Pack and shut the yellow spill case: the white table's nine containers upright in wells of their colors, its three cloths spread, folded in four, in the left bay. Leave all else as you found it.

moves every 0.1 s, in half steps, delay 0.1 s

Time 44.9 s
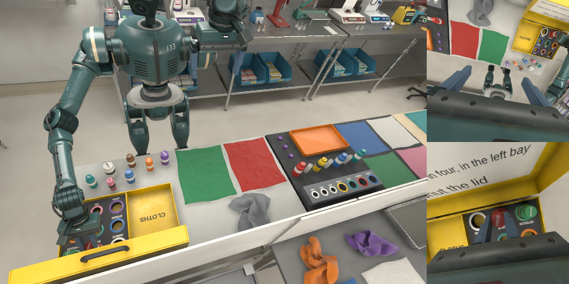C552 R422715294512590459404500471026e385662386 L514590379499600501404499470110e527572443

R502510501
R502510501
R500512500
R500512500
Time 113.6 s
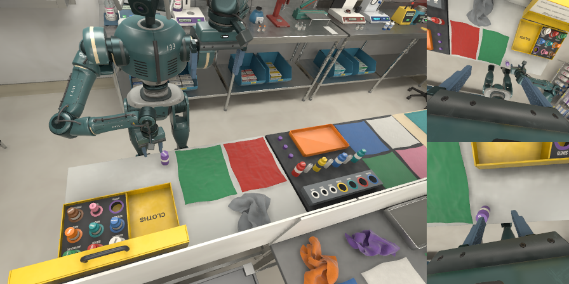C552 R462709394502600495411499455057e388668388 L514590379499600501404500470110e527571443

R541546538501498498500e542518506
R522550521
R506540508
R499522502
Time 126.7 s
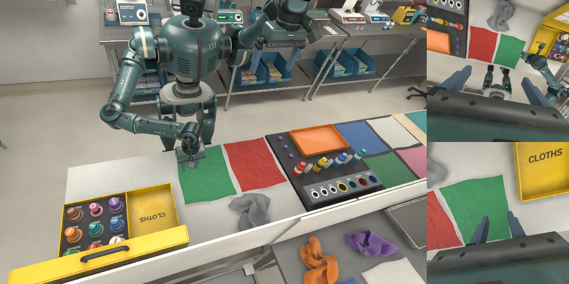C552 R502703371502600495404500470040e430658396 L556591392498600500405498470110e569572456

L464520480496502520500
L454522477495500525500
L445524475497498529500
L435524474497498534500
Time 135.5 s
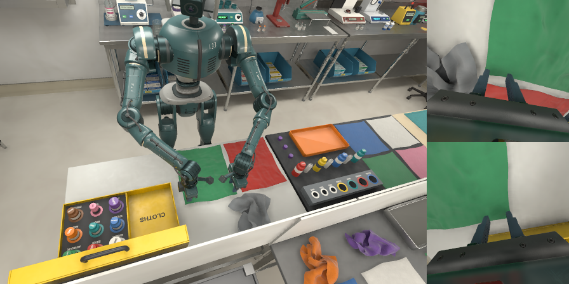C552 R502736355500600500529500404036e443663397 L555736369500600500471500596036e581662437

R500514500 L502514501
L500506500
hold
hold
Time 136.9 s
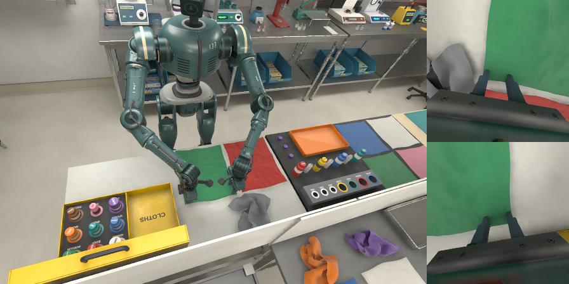C552 R502742355500600500529500404036e445666399 L555742369500600500471500596036e578664437

R500508500503500500500 L500506500
L500506500
L500506500
hold
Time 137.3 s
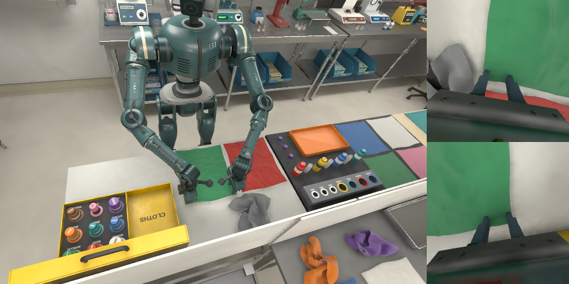C552 R502742355500600500529500404036e445666399 L555742369500600500471500596036e578665437

hold
R499508502500500500493 L500506500500500500492
hold
L500508500
L502508501503500500503
R497506500502500501495 L502506501503500500497
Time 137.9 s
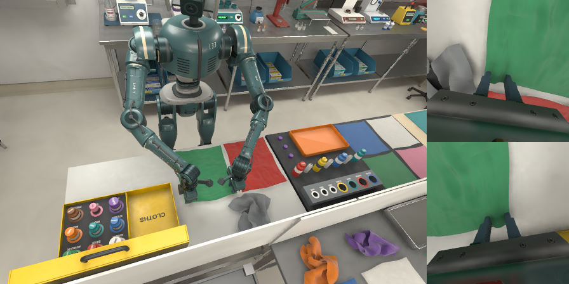C552 R502742355501600499529499404029e445666399 L555742369500600499471501596028e578665437

hold
R497508500
hold
R499508502502500501495 L502508501500500500493
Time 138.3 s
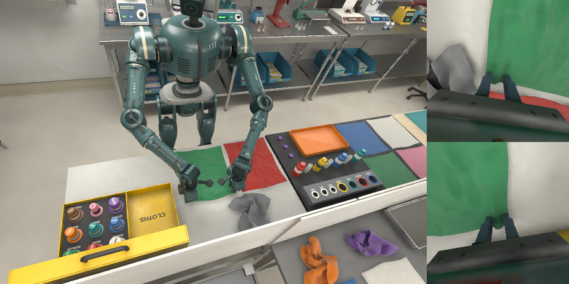C552 R502742355500600499529499404024e445666399 L555742369500600500471500596025e578665437

hold
hold
hold
R497506500502500501495 L500508503503500500496
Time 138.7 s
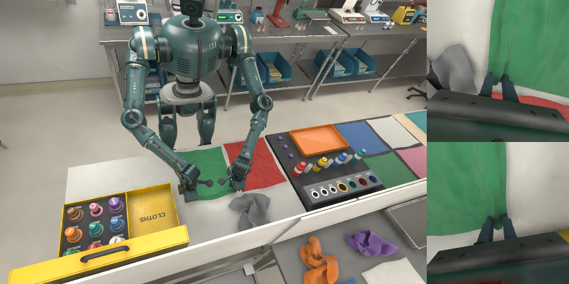C552 R502742355500600499529499404019e445666399 L555742369500600499471501596019e578665437

hold
R499508502
L502506501
R499508502501500498495 L502506501500500500495
hold
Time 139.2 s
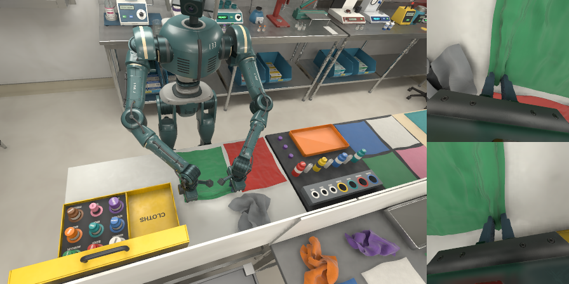C552 R502742355500600500529500404015e445666399 L555742369500600500471500596015e578665437

R496508502502500501500 L500508503
hold
R497508500502500501497 L502508501502500501497
hold
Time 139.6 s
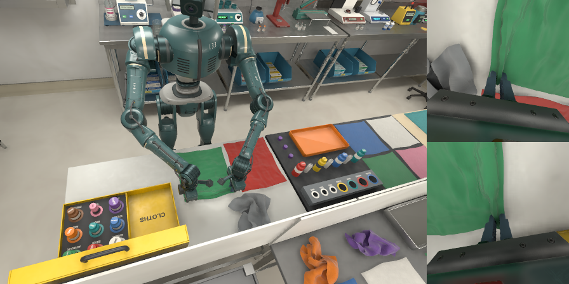C552 R502742355500600500529500404009e445666399 L555742369500600499471501596010e578665437

R497508500502500501505 L502508501503500500503
hold
R497506500500500500495 L500508503501498498495
hold
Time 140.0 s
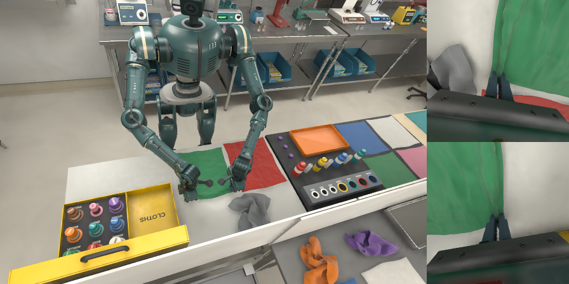C552 R502742355500600500529500404007e445666399 L555742369500600500471500596005e578665437

R498508499 L502506501500500500500
hold
L502508501
hold
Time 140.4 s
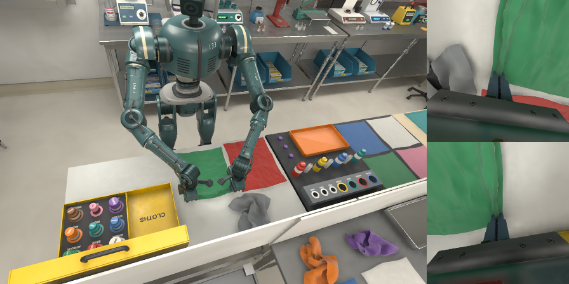C552 R502742355500600500529500404002e445666399 L555742369500600499471501596002e578665437

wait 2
R497498503499500502500 L500498503500500500500
R496486505496500499500 L500488506498500499500
R498470506493500499500 L501472508494500498500
R498458509491500498500 L498458512490500497500
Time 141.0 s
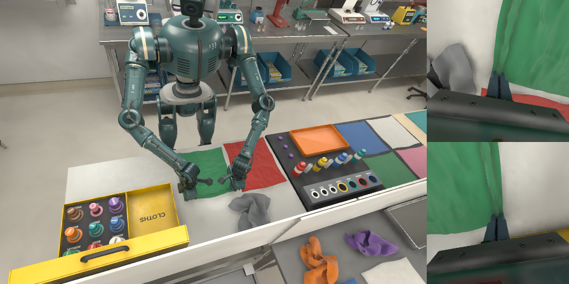C552 R502740356501600498529498404002e443666399 L555741370501600498471502596002e580665438

R497456513490500497500 L498456514490500497500
R496458517488500495500 L496460517490500497500
R493460520487500497500 L496462520490500497500
R493462523488500498500 L495464525488500495500
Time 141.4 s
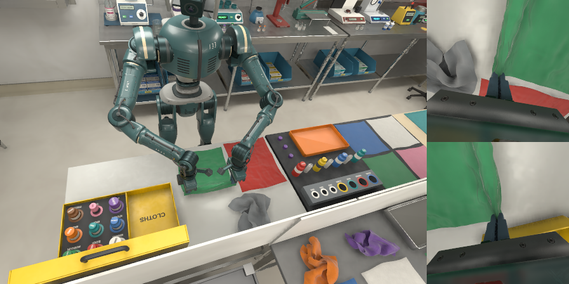C552 R501732359503600491529490405002e434663398 L554732373503600491471509595002e589662441

R494466526490500497500 L494466529488498498500
R491470529490500497500 L493470530488500498500
R490474533490500497500 L491474532490500497500
R490478536488500498500 L490478536490500497500
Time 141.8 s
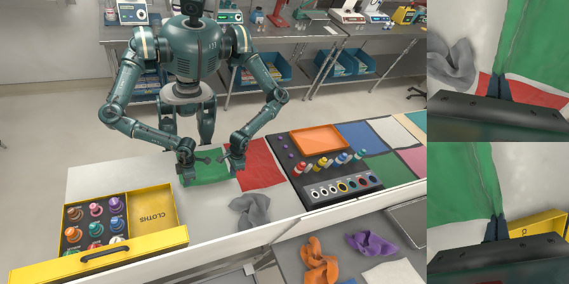C552 R500724364505598482529481406002e427661398 L553725379505598482471518594002e597659446

R490480536488500498500 L492480538490500497500e525488516
R489482538490500497500 L490484539490500497500
R488488539490500497500e474494506 L489486538488500495500
R489492541490500497500 L488492542490500497500
